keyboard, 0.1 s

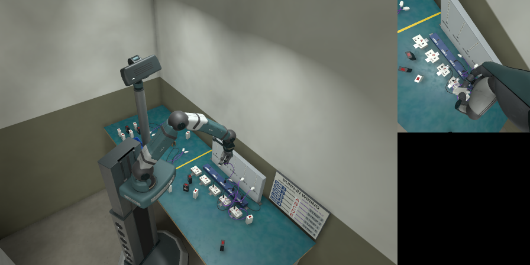R 157 1275 1187, -40 81 -43, 57 59 58, 4, tips 17 33 106, 20 59 110, 6 46 62. Base. Camera 1617, 1 65 76, 100 -1 0

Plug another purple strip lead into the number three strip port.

> r8 i1 e4 l1 x4
